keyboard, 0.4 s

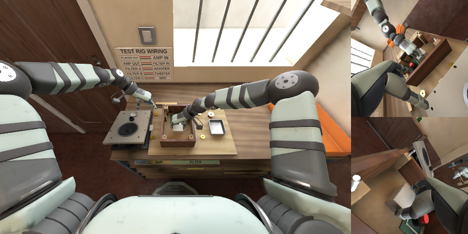R 12 580 332, -1 100 1, -100 -1 0, 35, tips 12 6 105, 12 70 106, 6 38 53, -8 36 47. L -148 474 392, 0 100 -1, -100 0 -1, 58, tips 13 10 103, 13 -85 105, 6 -36 62, -8 -33 55. Base. Head 0 55. Camera 638, 0 82 57, 100 0 0

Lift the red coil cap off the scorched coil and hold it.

R> x15 L> d28 f3 w3 x7 thumb 0 -6 1 index -1 9 -2
